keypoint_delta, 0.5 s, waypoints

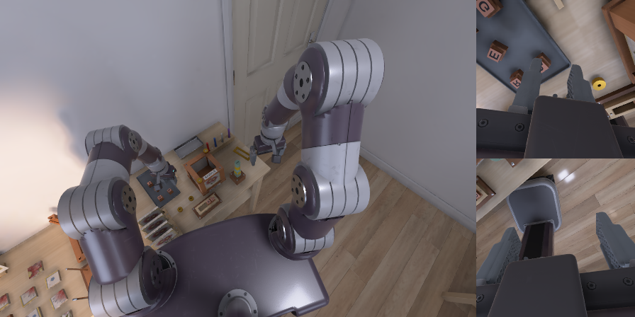R 105 603 381, 0 100 0, 96 0 28, 94. L -326 821 386, 2 100 0, 100 -2 -6, 34. Base. Camera 903, 0 85 53, 100 0 0

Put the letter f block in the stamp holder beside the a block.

R499500500 L396514579490501525497498479 B500500500
